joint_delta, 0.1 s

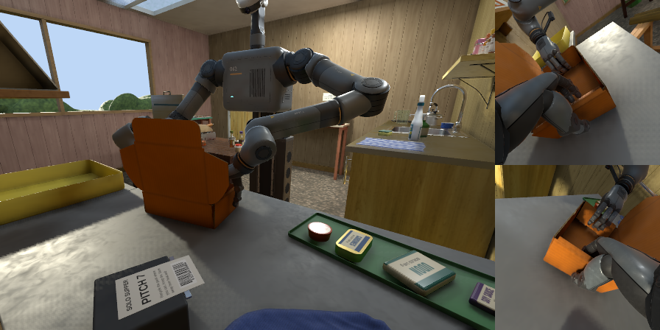R joints 24 28 -29 90 71 -83 -63, 507 -102 29, -5 0 -100, -13 99 1, 13, tips 17 41 122, 26 71 125, 6 72 123, -15 72 120. L joints 30 64 -57 114 87 -42 -38, 461 128 46, -2 -8 -100, -21 98 -7, 50, tips 18 -14 123, 27 -81 125, 6 -81 124, -16 -81 121. Torso joints 720. Base. Camera 966 523 339, -82 -51 -27, -53 85 1

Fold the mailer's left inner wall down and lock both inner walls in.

R501499506494511497494516t500484501i501509499m500509500r499507500 L505493489479502479478501t499501500i500500500m500500500r500500500 B500500500
